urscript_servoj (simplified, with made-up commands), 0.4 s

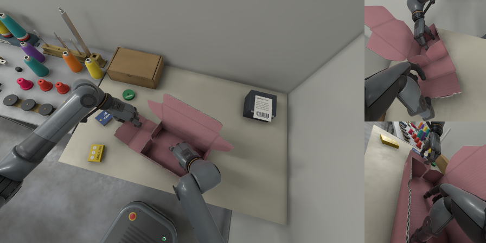R joints 29 29 -49 103 44 -59 -5, 526 21 16, 2 2 -100, 47 88 3, 66, tips 17 -12 122, 28 98 125, 6 44 75, -13 40 67. L joints 14 40 -6 96 74 -81 -55, 542 280 31, 2 -4 -100, -35 94 -5, 27, tips 17 -16 108, 27 -76 109, 6 -44 75, -13 -40 66. Torso joints 608. Base. Camera 410 -21 695, 35 16 -92, 51 -86 5
right: servoj([0.5148, 0.5034, -0.8468, 1.7928, 0.7704, -1.0358, -0.0889])
right: rq_move(80)
right: set_thumb([0.017, -0.012, 0.122])
right: set_index([0.028, 0.098, 0.125])
right: set_middle([0.006, 0.044, 0.075])
right: set_ring([-0.013, 0.040, 0.067])
left: servoj([0.2401, 0.6900, -0.1091, 1.6808, 1.2954, -1.4081, -0.9623])
left: rq_move(182)
left: set_thumb([0.017, -0.016, 0.108])
left: set_index([0.027, -0.076, 0.109])
left: set_middle([0.006, -0.044, 0.075])
left: set_ring([-0.013, -0.040, 0.066])
set_torso([0.608])
set_base([0.000, 0.000, 0.0000])

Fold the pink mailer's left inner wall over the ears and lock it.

right: servoj([0.5043, 0.4969, -0.8564, 1.7716, 0.7648, -1.0121, -0.0989])
right: rq_move(88)
right: set_thumb([0.018, -0.008, 0.122])
right: set_index([0.028, 0.099, 0.125])
right: set_middle([0.006, 0.043, 0.075])
right: set_ring([-0.013, 0.040, 0.066])
left: servoj([0.2033, 0.6813, -0.0475, 1.6989, 1.3163, -1.3889, -1.0179])
left: rq_move(185)
left: set_thumb([0.019, -0.018, 0.107])
left: set_index([0.026, -0.076, 0.109])
set_base([0.000, 0.000, -0.0001])
